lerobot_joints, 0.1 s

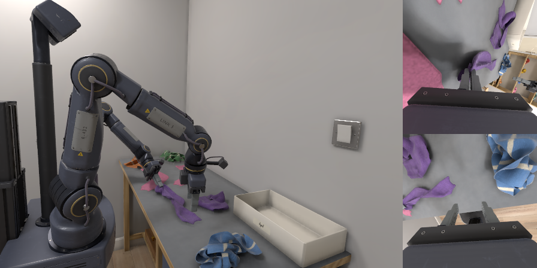R joints -21 10 -33 110 0 57 1, 397 -251 902, 6 24 -97, -21 -95 -25, 55. L joints 60 38 42 117 16 33 -23, 417 183 797, 24 -75 -62, 19 -58 79, 3. Torso joints 409. Base. Camera 94 -906 1231, 44 89 -14, 90 -44 4
{"right_j1.pos": -21.4, "right_j2.pos": 10.2, "right_j3.pos": -32.6, "right_j4.pos": 110.0, "right_j5.pos": 0.1, "right_j6.pos": 57.0, "right_j7.pos": 1.3, "right_grip.pos": 50, "left_j1.pos": 59.7, "left_j2.pos": 38.1, "left_j3.pos": 42.4, "left_j4.pos": 117.4, "left_j5.pos": 16.4, "left_j6.pos": 32.6, "left_j7.pos": -22.9, "left_grip.pos": 3, "t1.pos": 409.4, "forward.pos": 0.0, "left.pos": 0.0, "turn_left.pos": 0.0}

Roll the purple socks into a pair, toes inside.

{"right_j1.pos": -21.5, "right_j2.pos": 11.9, "right_j3.pos": -31.3, "right_j4.pos": 108.8, "right_j5.pos": -0.3, "right_j6.pos": 57.8, "right_j7.pos": -2.8, "right_grip.pos": 36, "left_j1.pos": 59.8, "left_j2.pos": 38.0, "left_j3.pos": 42.4, "left_j4.pos": 117.5, "left_j5.pos": 16.4, "left_j6.pos": 32.7, "left_j7.pos": -22.9, "left_grip.pos": 0, "t1.pos": 409.4, "forward.pos": 0.0, "left.pos": 0.0, "turn_left.pos": 0.0}
